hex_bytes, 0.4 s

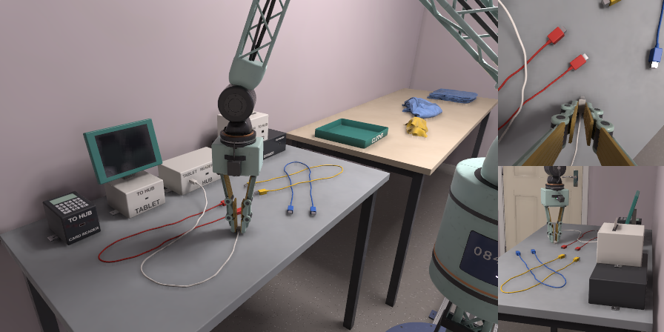R -24 510 796, 0 100 0, 99 0 -16, 14. Camera 1358, 0 39 92, 100 -1 0

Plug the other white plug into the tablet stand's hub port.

8037C6707802801793FFF
